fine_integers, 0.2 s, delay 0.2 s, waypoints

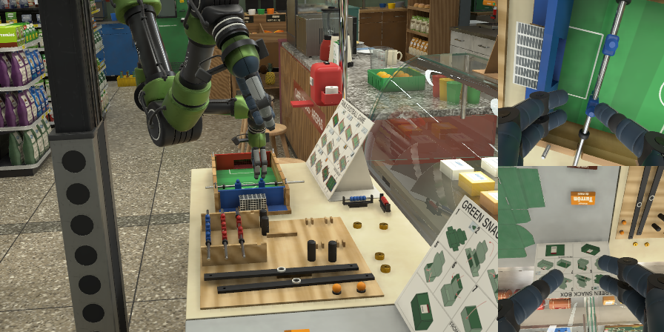R 345 -665 1306, 35 2 -94, -6 100 0, 36, tips 0 -27 145, 12 26 147, -12 26 147. L 405 204 911, 0 -14 -99, -13 98 -14, 27, tips 0 22 145, 12 -21 147, -12 -21 147. Base. Camera 234 -1723 1559, 7 95 -31, 100 -8 -4
34529,-66481,130551,-853,27856,182,3560,0,-2673,14526,1151,2597,14663,-1152,2597,14663,40455,20364,91140,2078,-31170,2150,2680,0,2246,14534,1151,-2146,14680,-1152,-2143,14675,0,0,0

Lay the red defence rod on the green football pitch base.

34509,-66478,130562,-730,27914,112,3539,0,-2700,14531,1151,2602,14713,-1152,2602,14713,35120,9117,92107,11042,-29928,5392,2762,0,2282,14531,1152,-2203,14676,-1152,-2200,14671,-2,-3,-2
